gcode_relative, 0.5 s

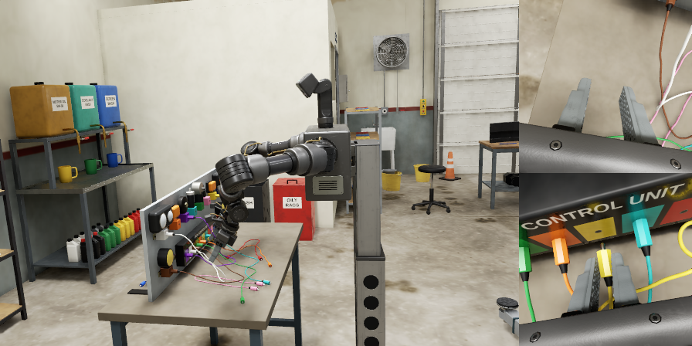R 624 -187 895, 59 -3 -81, -5 -100 0, 15. L 478 319 984, 50 0 -87, 0 -100 0, 33. Base. Camera 23 1906 1584, 16 -97 -17, -99 -15 -5

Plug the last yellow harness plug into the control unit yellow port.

T1 G91 G1 X20.1 Y-0.4 Z0.4 A0.4 B-0.5 C-0.1 S7.3
